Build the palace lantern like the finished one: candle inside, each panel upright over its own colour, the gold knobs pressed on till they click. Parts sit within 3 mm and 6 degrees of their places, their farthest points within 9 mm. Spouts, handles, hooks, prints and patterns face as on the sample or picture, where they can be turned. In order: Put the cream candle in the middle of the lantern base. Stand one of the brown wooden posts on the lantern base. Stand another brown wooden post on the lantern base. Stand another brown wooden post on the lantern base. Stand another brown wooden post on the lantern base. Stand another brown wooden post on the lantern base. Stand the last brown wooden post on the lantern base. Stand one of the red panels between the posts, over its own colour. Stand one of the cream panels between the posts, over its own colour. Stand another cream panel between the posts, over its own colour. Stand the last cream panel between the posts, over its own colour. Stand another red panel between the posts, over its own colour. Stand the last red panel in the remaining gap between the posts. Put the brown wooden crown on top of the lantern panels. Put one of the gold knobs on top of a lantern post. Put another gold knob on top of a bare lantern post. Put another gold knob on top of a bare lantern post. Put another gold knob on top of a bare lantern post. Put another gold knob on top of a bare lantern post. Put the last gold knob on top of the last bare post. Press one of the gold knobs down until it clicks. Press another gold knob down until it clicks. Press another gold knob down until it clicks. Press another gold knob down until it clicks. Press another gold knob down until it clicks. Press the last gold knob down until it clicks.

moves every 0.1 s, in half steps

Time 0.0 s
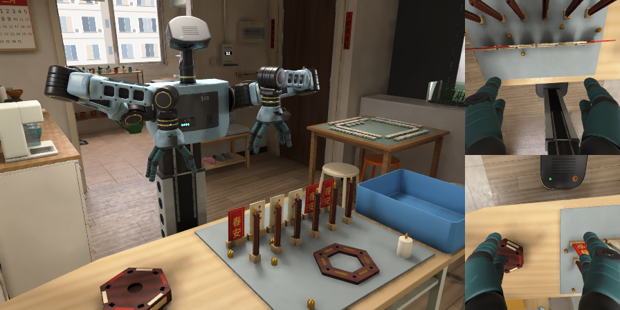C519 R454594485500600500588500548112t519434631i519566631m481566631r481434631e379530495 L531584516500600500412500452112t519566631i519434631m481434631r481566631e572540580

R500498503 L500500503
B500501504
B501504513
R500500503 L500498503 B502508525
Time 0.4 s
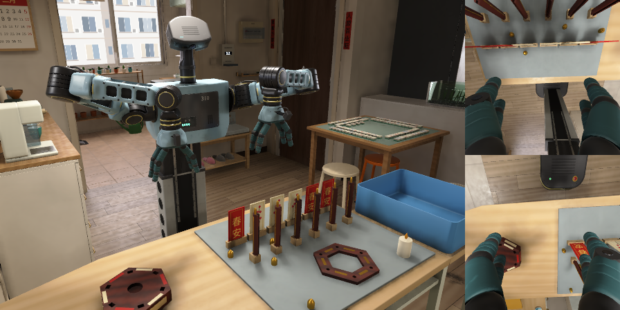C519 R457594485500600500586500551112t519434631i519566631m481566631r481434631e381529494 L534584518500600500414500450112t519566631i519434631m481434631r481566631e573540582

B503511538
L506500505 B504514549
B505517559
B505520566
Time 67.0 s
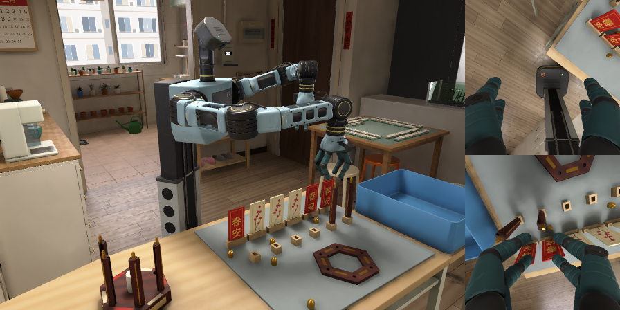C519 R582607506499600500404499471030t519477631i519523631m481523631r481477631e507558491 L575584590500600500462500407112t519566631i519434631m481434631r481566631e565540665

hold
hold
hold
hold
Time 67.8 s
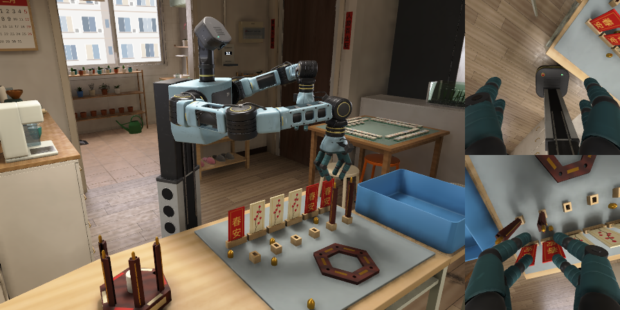C519 R582607506500600500404500471030t519477631i519523631m481523631r481477631e506559491 L574584590500600500463500407112t519566631i519434631m481434631r481566631e565540665

hold
R497524500500498500500
R497548500
R496560499
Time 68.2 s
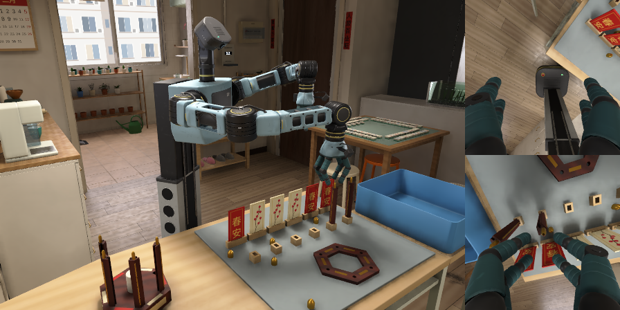C519 R582612506500600500405500470030t519477631i519523631m481523631r481477631e506560491 L575584590500600500463500407112t519566631i519434631m481434631r481566631e565540665

R496552499
R497532500
hold
hold
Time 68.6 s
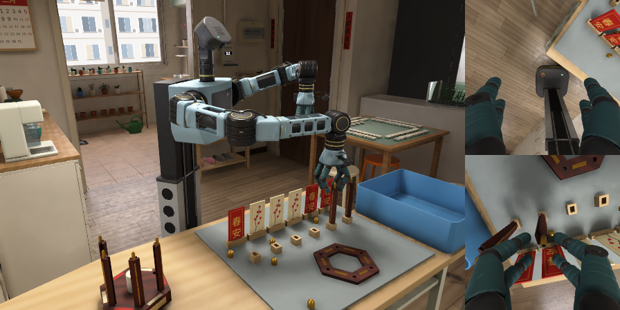C519 R582618506500600500405500470030t519477631i519523631m481523631r481477631e506563491 L575584590500600500462500407112t519566631i519434631m481434631r481566631e565540665

hold
R497500500t500506500i500495500m500494500r500505500
R497502500t500512500i500489500m500488500r500511500
Ri500489500
Rt500503499i500496499m500495499r500504499
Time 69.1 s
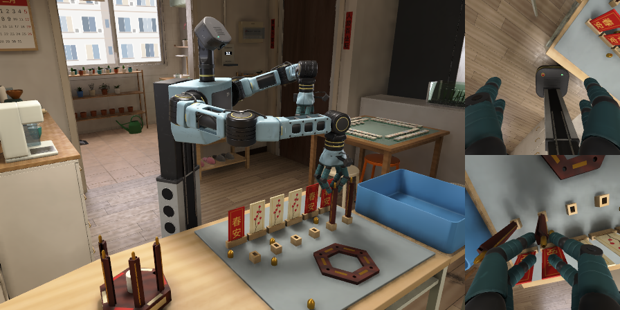C519 R581618506500600500405500470014t519486631i519515631m481514631r481485631e506563491 L575584590500600500463500407112t519566631i519434631m481434631r481566631e565540665

Rt500509496i500485494m500486494r500514494
Rt500515493i500477489m500478489r500522490
Rt500518492i500474487m500476487r500525488
hold
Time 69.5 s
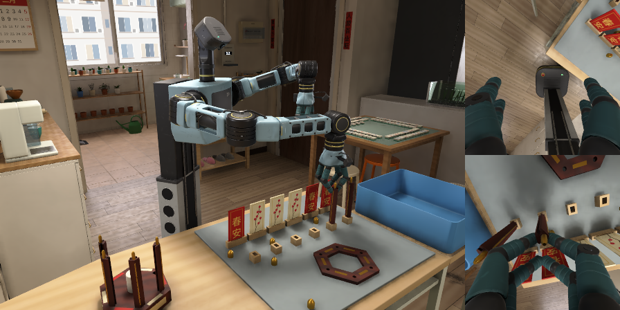C519 R581618506500600500405500470007t519489630i519512630m481505628r481494627e506563491 L575584590500600500463500407112t519566631i519434631m481434631r481566631e565540665

Rt500517492i500475487m500481489
R497494500i500474486r500519489
R497472500t500517491i500473485m500480488r500519488
R490448499t500518491r500520487
R459436486500508500500i500473484m500479487
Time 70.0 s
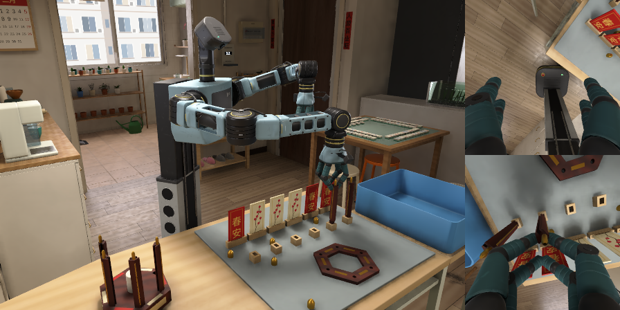C519 R581615506500600500405500470007t519489630i519511630m481505628r481495627e506562491 L575584590500600500463500407112t519566631i519434631m481434631r481566631e565540665

R421438470500518500500
R384458452500528500500
R362478441502536501500
R349494438502542501500e361498429
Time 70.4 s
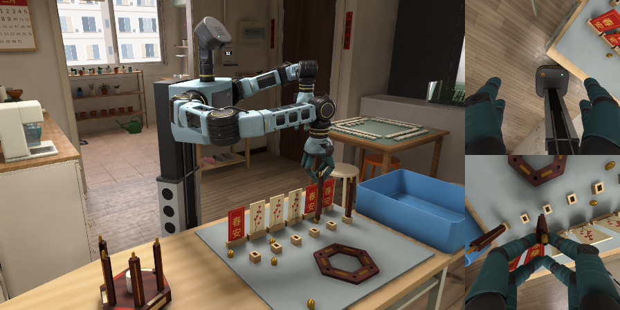C519 R564606499501600499401501484006t519489630i519511630m481505628r481495627e490559479 L575584590500600500463500407112t519566631i519434631m481434631r481566631e565540665

R346500438502546501500e352496443
R347502439502550501500
R347502439502552504500
R347500439502556504500
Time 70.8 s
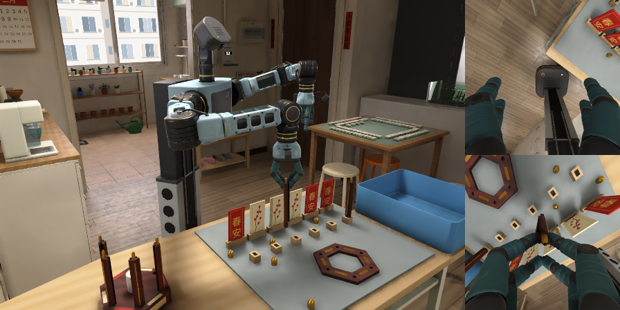C519 R538606487502600500401502513006t519489630i519511630m481505628r481495627e463559470 L574584590500600500463500407112t519566631i519434631m481434631r481566631e565540665

R346500438502556504500
R346500438500558503500
R347500439500558503500
R346500441500558503500
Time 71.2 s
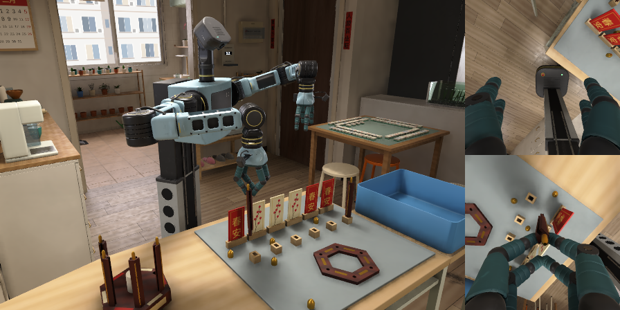C519 R511606476501600500411501546006t519489630i519511630m481505628r481495627e434557474 L574584589500600500463500407112t519566631i519434631m481434631r481566631e565540665

R347500439500558503500e367490568
R347500439502558501500e379498578
R347500439502556501500
R347502439502554501500
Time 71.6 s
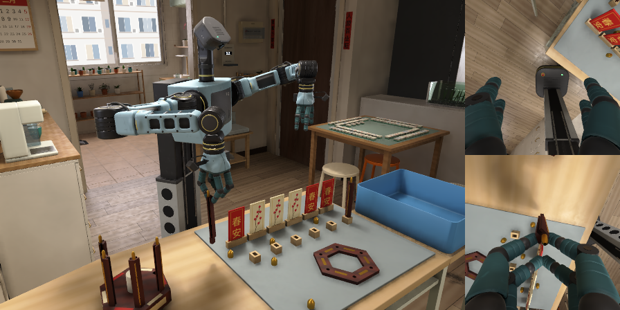C519 R485607465501600500433501574006t519489630i519511630m481505628r481495627e411556488 L574584589500600500463500407112t519566631i519434631m481434631r481566631e565540665

R347502439500554503500
R347500439500552503500
R347500439499548502500e448500574
R350500442499544502500e462502560 Le500502500
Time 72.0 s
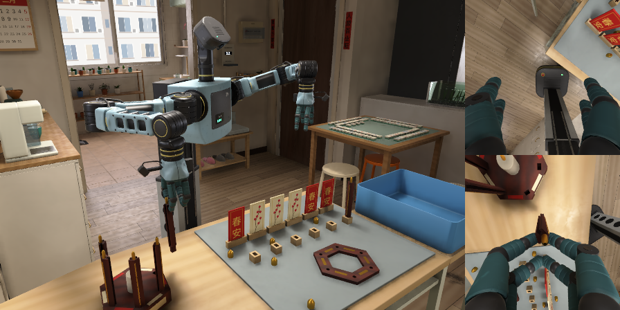C519 R458607454501600501459500591006t519489630i519511630m481505628r481495627e398555502 L574584590500600500463500407112t519566631i519434631m481434631r481566631e565540665

R359500447499540502500e475504545
R381500455499532504500
R405498464499524504500
R440500478
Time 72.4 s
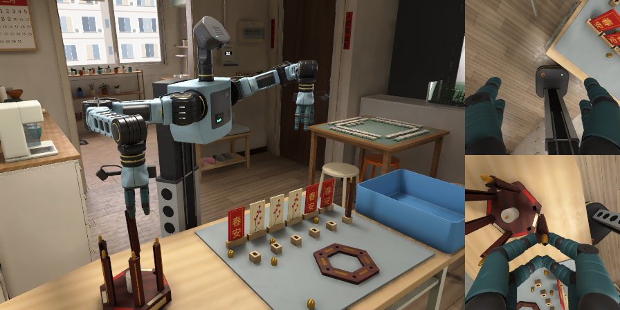C519 R437607445501600500479500598006t519489630i519511630m481505628r481495627e395555509 L574584589500600500463500407112t519566631i519434631m481434631r481566631e565540665

R471498491499506502500
hold
R497498503
hold
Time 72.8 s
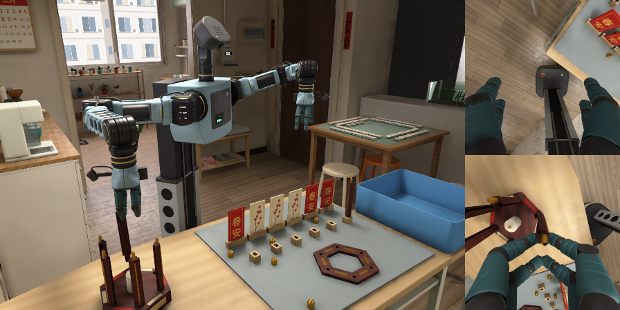C519 R433607443500600500481500598006t519489630i519511630m481505628r481495627e394555510 L574584590500600500463500407112t519566631i519434631m481434631r481566631e565540665

hold
hold
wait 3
R504502495
R507506485500502500500
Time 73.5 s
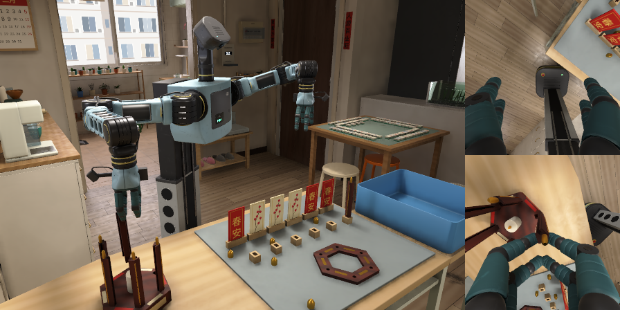C519 R433607443500600500481500598006t519489630i519511630m481505628r481495627e395555509 L574584589500600500463500407112t519566631i519434631m481434631r481566631e565540665

R510510479
R508512478
R507512485498502499500
R504512493
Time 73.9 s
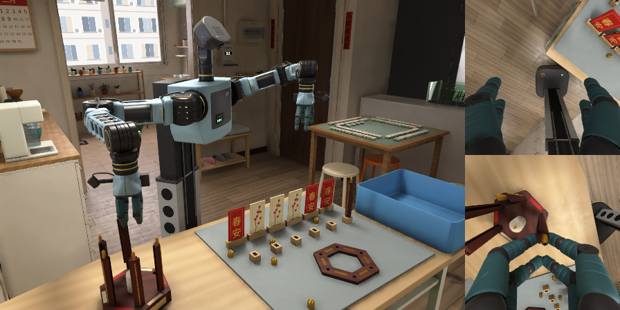C519 R435610439500600500483500598006t519489630i519511630m481505628r481495627e397555505 L574584589500600500462500407112t519566631i519434631m481434631r481566631e565540665

R501510498
R499510502
R499510502
R499512502
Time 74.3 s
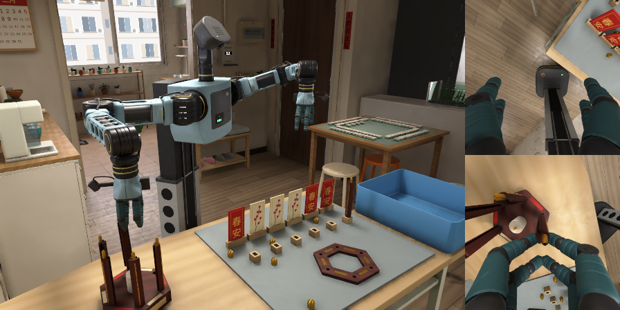C519 R435612438500600500483500599006t519489630i519511630m481505628r481495627e397555505 L574584590500600500463500407112t519566631i519434631m481434631r481566631e565540665

R500508503i500472484
hold
hold
R497500503
hold
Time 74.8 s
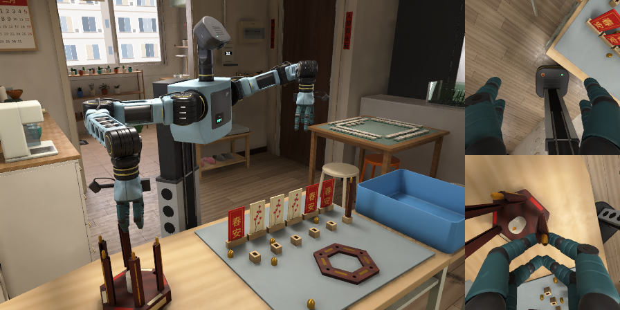C519 R435613439500600500483500599006t519489630i519511630m481505628r481495627e397555505 L574584590500600500463500407112t519566631i519434631m481434631r481566631e565540665

R499502502
R504506501502500504500
R507512501502500507500
R506516500
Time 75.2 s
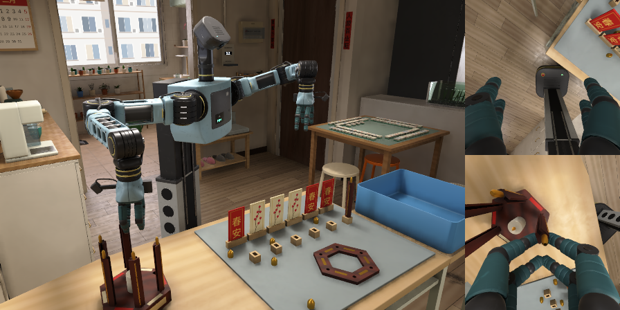C519 R436614438498600501483499599006t519489629i519511630m481505628r481495627e398555504 L574584590500600500463500407112t519566631i519434631m481434631r481566631e565540665

R503516500
R500518500e501508498
R499520502500500500500e500508500
R499520502e500508500
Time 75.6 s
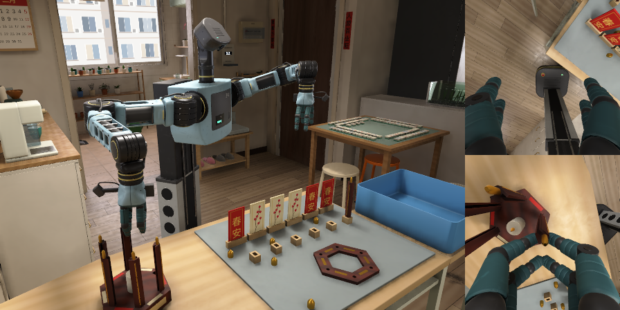C519 R437616438497600500483499599006t519489629i519511630m481505628r481495627e398555503 L574584590500600500462500407112t519566631i519434631m481434631r481566631e565541665

R497518500e501506496
R497516500
R497514500
hold
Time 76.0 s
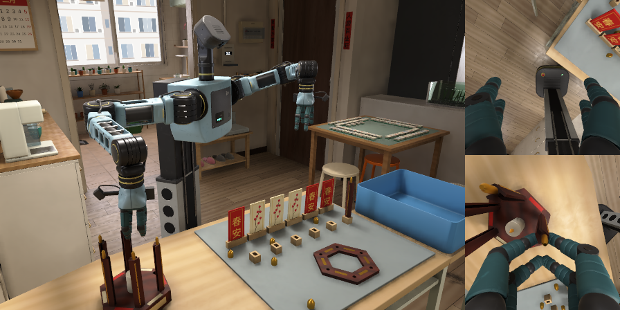C519 R437618438496600501483499599006t519489629i519511630m481505628r481495627e398556502 L574584590500600500463500407112t519566631i519434631m481434631r481566631e566540665

hold
Rt500517493i500472483
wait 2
R497502503t500509496i500485493m500489494r500511494
R497498503t500500499i500501500m500501500r500500499
Rt500498499i500503500m500502500r500498500
Rt500496500i500504500m500504500r500496500
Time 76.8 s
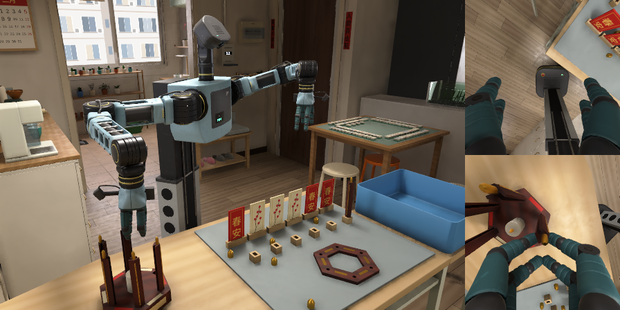C519 R437618438497600501483499598010t519487629i519513630m481507628r481493628e398556503 L574584589500600500463500407112t519566631i519434631m481434631r481566631e566540665

R497498503t500492500i500508500m500510501r500491501
Rt500491501i500509501m500512502r500489502
Rt500494501i500506501m500511502r500489502
R499492502t500496501i500504501m500509502r500491502
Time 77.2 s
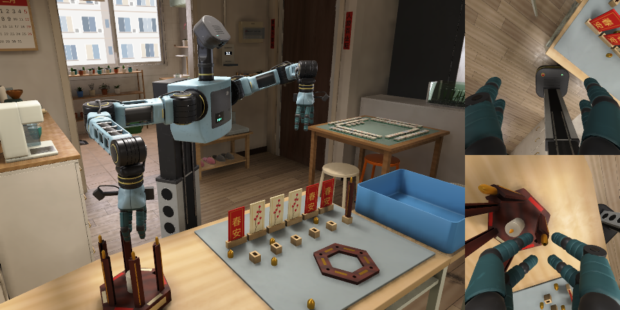C519 R436618438497600501483499599026t519479630i519521630m481517630r481483629e398556503 L574584590500600500462500407112t519566631i519434631m481434631r481566631e565540665

R499468502t500498501r500494502
R508440506500498500500m500504501
R545428525500490500500r500498501
R586434547500480500500e510494485
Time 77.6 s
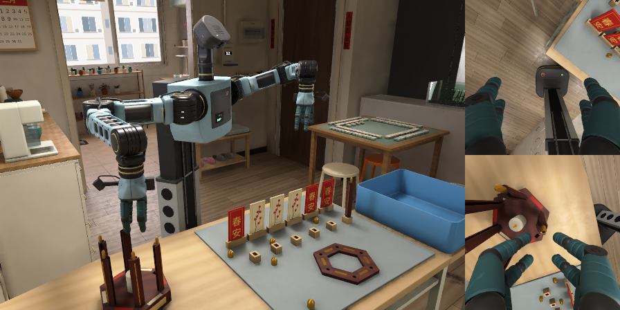C519 R439610439497600501481499598029t519477631i519522631m481522631r481478631e398554503 L574584589500600500463500407112t519566631i519434631m481434631r481566631e566540665

R622456564500472500500r500499500e521500468
R639476571501466498500e532504456
R647490574501460498500e541502445
R647496577501458498500e554504436
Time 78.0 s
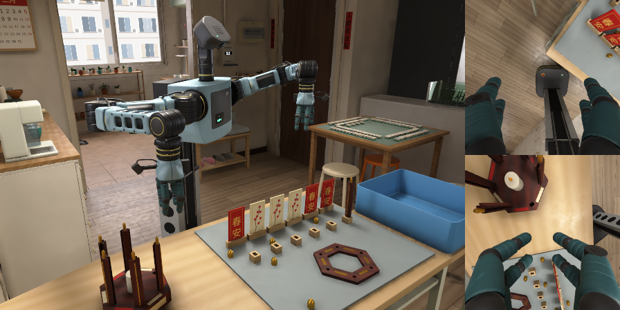C519 R462604450496600500463499593029t519477631i519522631m481523631r481477631e403554496 L575584589500600500463500407112t519566631i519434631m481434631r481566631e565540665

R649494578501454498500e565504429
R649496578503452497500e580508424
R650496580503450497500
R650496580501450496500
